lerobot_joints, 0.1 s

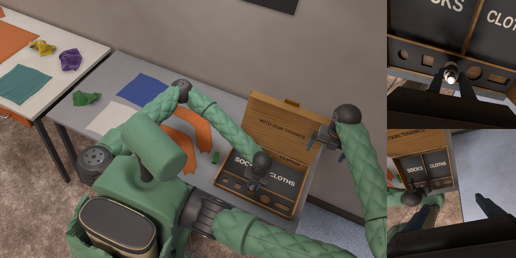R joints 26 112 -2 122 -60 100 -151, 466 -543 1256, 0 0 -100, 0 -100 0, 110. L joints 89 -7 -99 106 -94 82 -66, 447 -337 874, 0 0 -100, 0 -100 0, 35. Torso joints 622. Base. Camera -404 -351 2258, 58 24 -78, 42 -91 4
{"right_j1.pos": 26.4, "right_j2.pos": 111.5, "right_j3.pos": -2.2, "right_j4.pos": 122.2, "right_j5.pos": -60.0, "right_j6.pos": 100.0, "right_j7.pos": -150.7, "right_grip.pos": 100, "left_j1.pos": 89.4, "left_j2.pos": -7.2, "left_j3.pos": -98.8, "left_j4.pos": 106.0, "left_j5.pos": -93.6, "left_j6.pos": 81.5, "left_j7.pos": -66.3, "left_grip.pos": 32, "t1.pos": 622.3, "forward.pos": 0.0, "left.pos": 0.0, "turn_left.pos": 0.0}

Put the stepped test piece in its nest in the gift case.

{"right_j1.pos": 26.5, "right_j2.pos": 111.5, "right_j3.pos": -2.2, "right_j4.pos": 122.2, "right_j5.pos": -60.0, "right_j6.pos": 100.0, "right_j7.pos": -150.7, "right_grip.pos": 100, "left_j1.pos": 89.1, "left_j2.pos": -7.4, "left_j3.pos": -99.2, "left_j4.pos": 105.9, "left_j5.pos": -94.0, "left_j6.pos": 81.3, "left_j7.pos": -66.2, "left_grip.pos": 24, "t1.pos": 622.3, "forward.pos": 0.1, "left.pos": 0.0, "turn_left.pos": 0.0}
